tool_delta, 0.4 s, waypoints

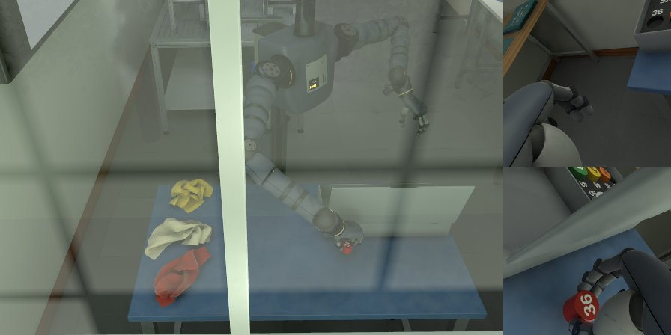R 297 1224 1187, 7 100 4, 86 -8 50, 29, tips 15 25 124, 23 69 125, 6 69 125, -10 42 57, -22 42 51. L 622 1109 1714, 0 100 0, -72 0 69, 60, tips 15 -9 124, 24 -84 125, 7 -85 125, -10 -40 66, -21 -39 60. Base. Camera 1272, -1 60 80, 100 2 0

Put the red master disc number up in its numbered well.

R503458474499499515485t500513497i499494499m500491497r500500500l500500500 L500500500500500500499t500500500i500500500m500500500r500500500l500500500 B500500500
